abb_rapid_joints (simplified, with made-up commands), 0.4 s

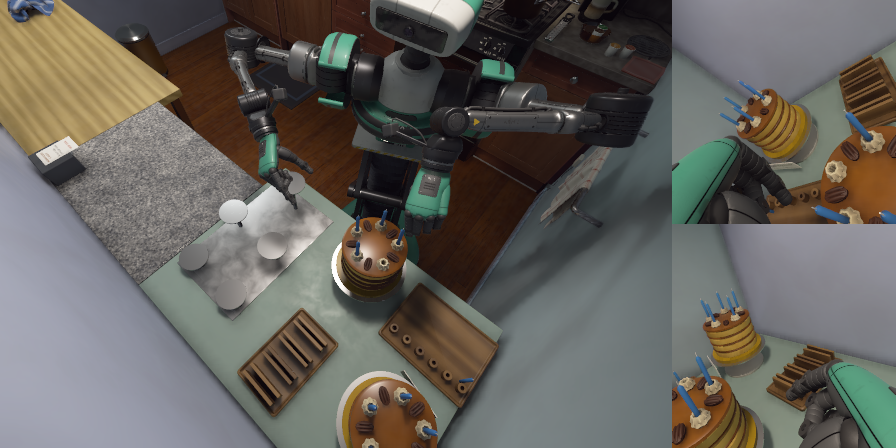R joints 103 101 -86 137 102 -39 57, 406 -193 277, 8 75 -65, 100 -8 3, 60, tips 15 -5 124, 15 98 125, 6 44 74, -10 40 66, -22 39 60. L joints 134 42 -102 117 83 -81 68, 462 87 310, 6 11 -99, -99 9 -5, 9, tips 15 -30 124, 15 -64 125, 6 -43 74, -10 -40 66, -21 -39 60. Torso joints 275. Base. Camera 824 11 887, -48 -13 -87, -28 96 1
T_ROB_R: MoveAbsJ [102.9,100.8,-85.6,137.4,101.8,-39.2,56.6], v10, fine, tool0;
T_ROB_R: g_MoveTo 60.3;
T_ROB_R: Set_thumb [14.7,-4.5,124.4];
T_ROB_R: Set_index [14.8,97.8,125.4];
T_ROB_R: Set_middle [6.0,43.7,74.1];
T_ROB_R: Set_ring [-9.6,40.1,65.7];
T_ROB_R: Set_little [-21.7,39.3,59.6];
T_ROB_L: MoveAbsJ [134.4,41.6,-101.7,116.9,82.8,-81.2,68.1], v10, fine, tool0;
T_ROB_L: g_MoveTo 8.6;
T_ROB_L: Set_thumb [15.2,-29.9,124.1];
T_ROB_L: Set_index [15.3,-64.0,125.2];
T_ROB_L: Set_middle [6.0,-43.0,73.6];
T_ROB_L: Set_ring [-9.6,-40.2,66.3];
T_ROB_L: Set_little [-21.3,-39.3,59.9];
Set_torso [275.2];
Set_base [0.0,0.0,0.0];

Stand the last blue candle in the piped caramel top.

T_ROB_R: MoveAbsJ [102.8,100.8,-85.6,137.4,101.7,-39.2,56.6], v10, fine, tool0;
T_ROB_R: g_MoveTo 60.2;
T_ROB_R: Set_thumb [15.0,-4.4,124.2];
T_ROB_R: Set_middle [6.1,43.8,73.5];
T_ROB_R: Set_ring [-9.6,40.2,65.2];
T_ROB_R: Set_little [-21.5,39.3,59.6];
T_ROB_L: MoveAbsJ [128.7,50.0,-106.7,112.0,76.3,-71.2,50.7], v300, fine, tool0;
T_ROB_L: g_MoveTo 8.0;
T_ROB_L: Set_thumb [15.3,-30.0,123.9];
T_ROB_L: Set_index [15.7,-63.4,125.2];
T_ROB_L: Set_middle [6.2,-43.0,73.5];
T_ROB_L: Set_ring [-9.6,-40.2,65.7];
T_ROB_L: Set_little [-21.3,-39.5,60.0];
